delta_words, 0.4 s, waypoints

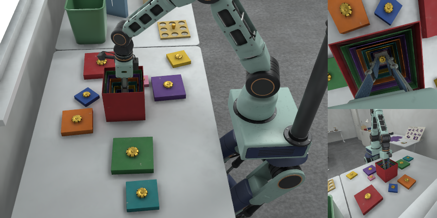R -154 973 1054, -6 100 6, -8 -6 99, 24. Base. Camera 1857, 0 71 70, 100 0 0

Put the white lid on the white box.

R left 1 down 6 away 2 tipnear 3 tipright 3 close 1 B500500500
